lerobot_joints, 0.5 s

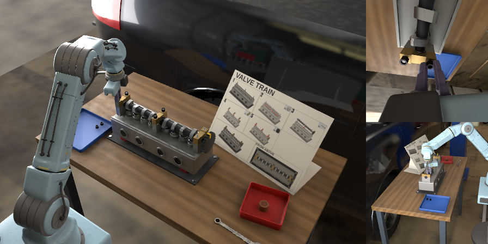R joints -12 36 15 86 -30 70 76, 582 205 191, 0 0 -100, -92 -40 0, 12. Torso joints 493. Base. Camera -224 -666 1030, 63 44 -64, 57 -82 0
{"j1.pos": -11.9, "j2.pos": 35.6, "j3.pos": 15.0, "j4.pos": 86.0, "j5.pos": -29.7, "j6.pos": 70.3, "j7.pos": 76.3, "grip.pos": 16, "t1.pos": 493.4, "forward.pos": 0.0, "left.pos": 0.0, "turn_left.pos": 0.0}

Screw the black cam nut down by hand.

{"j1.pos": -20.5, "j2.pos": 34.4, "j3.pos": 0.5, "j4.pos": 86.9, "j5.pos": -19.5, "j6.pos": 68.9, "j7.pos": 131.7, "grip.pos": 0, "t1.pos": 492.9, "forward.pos": 0.0, "left.pos": -0.1, "turn_left.pos": 0.0}
